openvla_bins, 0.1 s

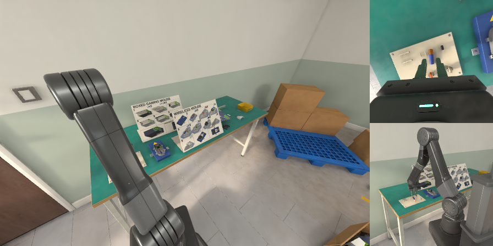R -366 218 783, -12 60 79, 94 -20 29, 24. Base. Head -20 34. Camera 687, 0 -82 -57

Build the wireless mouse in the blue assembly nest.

128 135 133 128 128 128 55 128 128 128 128 128
